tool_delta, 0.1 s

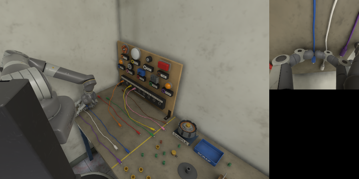R -371 793 868, -22 97 10, -75 -10 -66, 0, tips 0 -13 157, 30 117 163, 0 10 159, -30 118 163. Base. Camera 798, 0 58 82, 100 0 0

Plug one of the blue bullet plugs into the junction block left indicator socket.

R498501492500500500499t500503499i500495504m500496498r500494504 B500500500
